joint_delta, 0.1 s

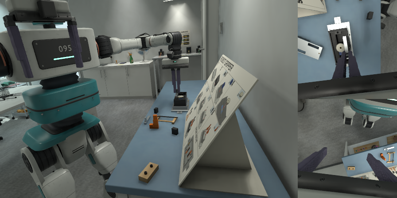R joints 127 36 -84 115 -51 100 -95, 300 -114 302, 0 0 -100, 0 100 0, 128. L joints 100 92 -98 117 90 -92 139, 340 446 82, 0 0 -100, -91 -42 0, 8. Torso joints 329. Base. Camera 811 -336 351, -62 72 -32, 78 62 -10

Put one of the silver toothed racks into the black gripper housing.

L497500498500498505499492 B500500500
